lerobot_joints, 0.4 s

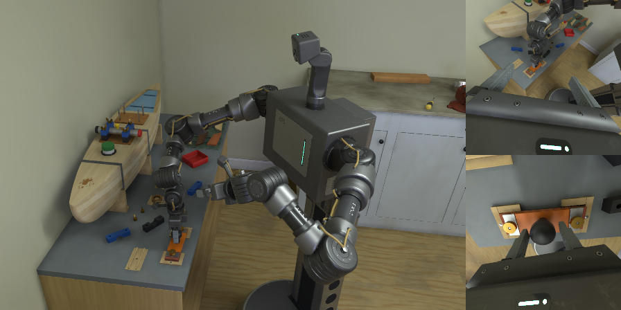R joints 66 30 -97 88 -70 -20 -7, 484 -225 61, 0 0 -100, -45 -89 0, 60. L joints 78 43 -51 122 -65 18 -95, 457 85 488, 0 -82 -57, -100 1 -3, 110. Torso joints 805. Base. Camera 937 1053 1273, -41 -75 -52, -89 46 4
{"right_j1.pos": 66.4, "right_j2.pos": 29.5, "right_j3.pos": -97.4, "right_j4.pos": 88.1, "right_j5.pos": -69.7, "right_j6.pos": -19.6, "right_j7.pos": -7.0, "right_grip.pos": 54, "left_j1.pos": 77.7, "left_j2.pos": 43.5, "left_j3.pos": -51.1, "left_j4.pos": 121.6, "left_j5.pos": -64.6, "left_j6.pos": 18.0, "left_j7.pos": -95.1, "left_grip.pos": 100, "t1.pos": 805.3, "forward.pos": 0.0, "left.pos": 0.0, "turn_left.pos": 0.0}

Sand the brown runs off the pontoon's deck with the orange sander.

{"right_j1.pos": 69.1, "right_j2.pos": 31.6, "right_j3.pos": -103.8, "right_j4.pos": 92.9, "right_j5.pos": -61.7, "right_j6.pos": -21.1, "right_j7.pos": -35.6, "right_grip.pos": 54, "left_j1.pos": 77.9, "left_j2.pos": 43.5, "left_j3.pos": -51.1, "left_j4.pos": 121.6, "left_j5.pos": -64.7, "left_j6.pos": 18.1, "left_j7.pos": -94.9, "left_grip.pos": 100, "t1.pos": 804.2, "forward.pos": 0.1, "left.pos": 0.0, "turn_left.pos": 0.0}
